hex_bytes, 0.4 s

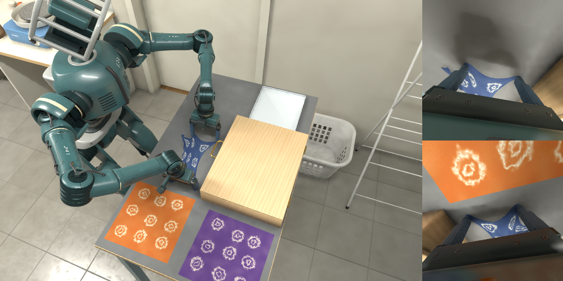R -160 1077 624, 7 98 18, -93 0 37, 104. L -78 1077 848, -8 98 -20, 93 0 -36, 102. Base. Camera 1091, -4 79 61, 100 5 0

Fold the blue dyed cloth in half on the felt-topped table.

8087ED80B8008008000608148177FC8008008000A67F88007FF
